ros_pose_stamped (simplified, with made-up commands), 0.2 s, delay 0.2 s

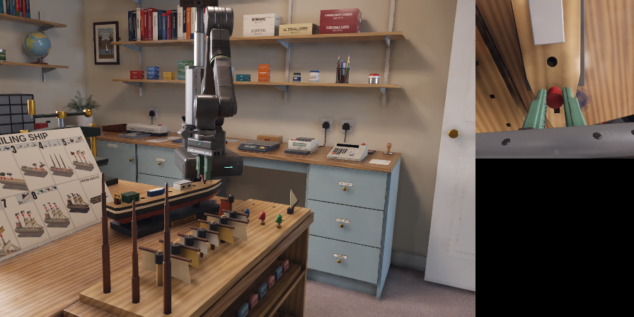R 530 -131 115, 0 -1 -100, -84 -54 1, 21. Base. Camera 1761 -411 403, -94 30 -18, 30 95 3
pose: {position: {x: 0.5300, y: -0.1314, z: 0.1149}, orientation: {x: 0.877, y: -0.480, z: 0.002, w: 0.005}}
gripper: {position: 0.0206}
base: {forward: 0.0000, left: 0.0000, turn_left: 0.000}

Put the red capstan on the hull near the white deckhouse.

pose: {position: {x: 0.5299, y: -0.1316, z: 0.1074}, orientation: {x: 0.877, y: -0.480, z: 0.002, w: 0.003}}
gripper: {position: 0.0128}
base: {forward: 0.0001, left: 0.0000, turn_left: 0.000}
